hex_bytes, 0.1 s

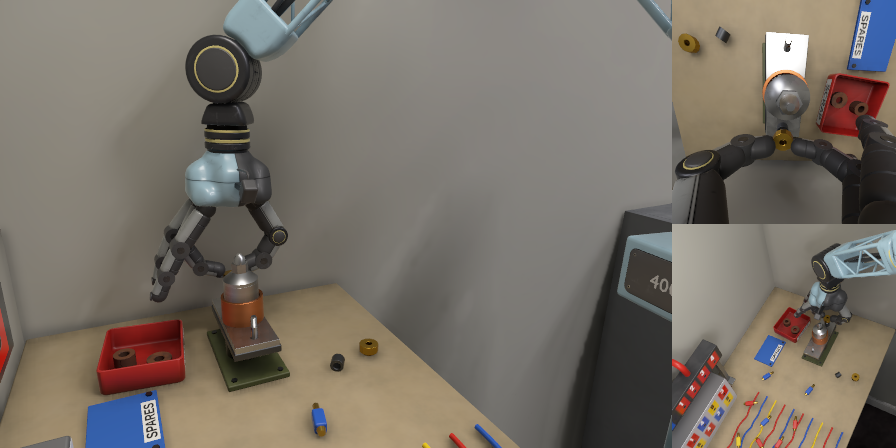R -150 265 639, -3 100 -2, -91 -4 -41, 18, tips 0 -23 158, 30 101 174, 0 19 161, -30 95 176. Camera 368, 0 29 96, 100 0 0

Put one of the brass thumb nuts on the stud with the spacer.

8017FF82080D8067F2FAE800800800800800800800800800800800800
